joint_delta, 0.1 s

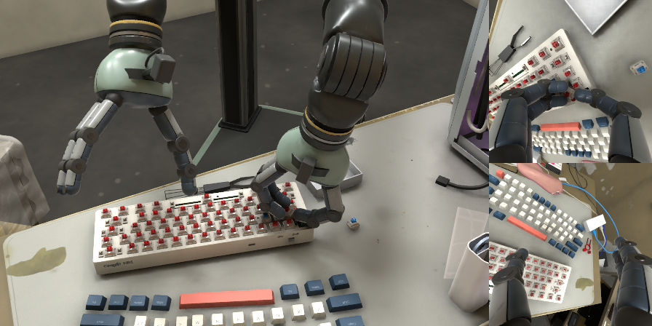R joints -19 87 167 -1 -42 50, 768 79 158, 67 23 -71, 68 -57 46, 126, tips 0 -75 145, 12 74 147, -12 74 147. L joints 11 81 177 14 -81 -106, 642 227 30, 6 -24 -97, 5 97 -24, 8, tips 0 14 129, 12 -11 131, -12 -11 131. Torso joints 596. Camera 1132 362 576, -69 -28 -66, -35 93 -2

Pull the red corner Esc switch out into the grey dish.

R500500500500500500500t500499500i500500500m500500500 L500501499500500500497t500498499i500502498m500501500
